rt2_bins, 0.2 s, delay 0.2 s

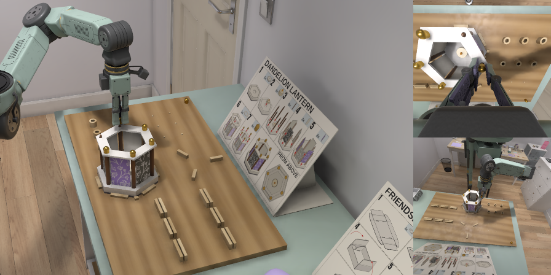R 529 -125 186, 0 0 -100, 30 95 0, 14. Base. Camera -122 -1272 1054, 53 62 -58, 78 -62 5

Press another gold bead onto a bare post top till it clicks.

0 128 128 122 128 128 128 246 128 128 128
